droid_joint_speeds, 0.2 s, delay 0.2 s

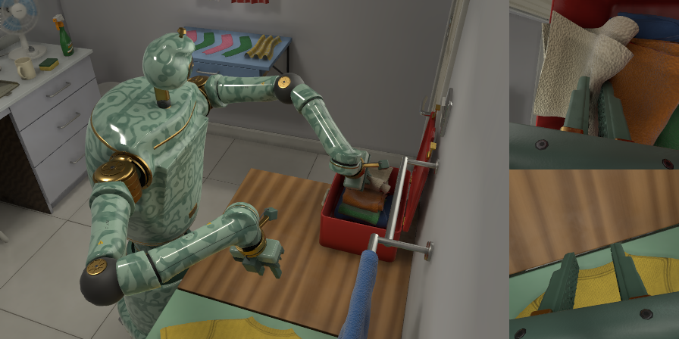R joints 106 67 -85 116 -113 92 -65, 509 -265 152, 21 25 -95, 98 -7 20, 34. L joints 120 3 -128 61 -129 108 13, 675 184 132, 26 63 -73, -3 -75 -66, 10. Torso joints 212. Base. Camera 752 -948 1026, -29 74 -61, 94 34 -4

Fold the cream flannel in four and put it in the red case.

[0.00, 0.00, 0.00, 0.00, 0.00, 0.00, -0.01, 0.69, -0.01, -0.03, -0.01, -0.03, -0.01, 0.02, 0.00, 0.95, 0.000, 0.000, 0.000, 0.00]
